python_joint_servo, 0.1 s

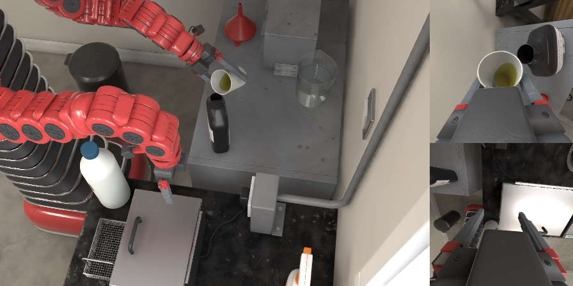R joints 71 35 -33 5 14 -38 -1, 622 -357 269, 0 0 -100, 0 -100 0, 80. L joints -39 12 26 27 29 -32 -42, 714 -27 234, 74 -9 -67, -68 -17 -72, 63. Torso joints 815. Camera 855 -813 1351, -13 47 -88, 98 18 -5
right.servo_j([1.243, 0.607, -0.570, 0.079, 0.248, -0.660, -0.014])
right.gripper.move(0.080)
left.servo_j([-0.677, 0.206, 0.458, 0.467, 0.514, -0.567, -0.727])
left.gripper.move(0.063)
torso.move(0.815)

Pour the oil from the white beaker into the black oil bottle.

left.servo_j([-0.734, 0.198, 0.483, 0.466, 0.467, -0.565, -0.732])
left.gripper.move(0.060)
